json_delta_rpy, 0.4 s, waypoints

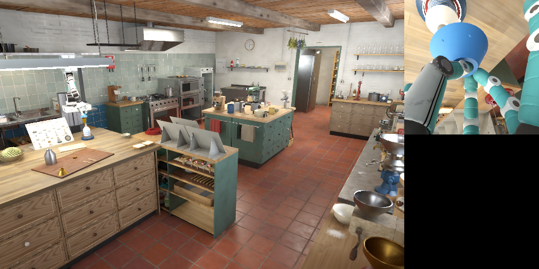R 641 -12 303, 5 28 -96, 20 94 29, 4, tips 0 -10 146, 89 -29 145, 6 7 145, -6 7 146, -89 -29 145. Base. Camera 3867 -892 975, -73 61 -30, 64 77 0

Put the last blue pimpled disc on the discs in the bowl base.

{"arm": {"position": {"x": 41.3, "y": -4.0, "z": -60.7}, "rotation": {"roll": 0.4, "pitch": -0.2, "yaw": 0.0}, "grip": 0.00, "thumb": {"thumb_x": -2.0, "thumb_y": 7.1, "thumb_z": -3.9}, "index": {"index_x": -0.3, "index_y": 0.2, "index_z": 0.2}, "middle": {"middle_x": -2.4, "middle_y": -5.5, "middle_z": -3.2}, "ring": {"ring_x": 2.0, "ring_y": -4.9, "ring_z": -3.0}, "little": {"little_x": 0.0, "little_y": 0.1, "little_z": 0.1}}, "base": {"forward": -0.1, "left": 0.0, "turn_left": 0.0}}
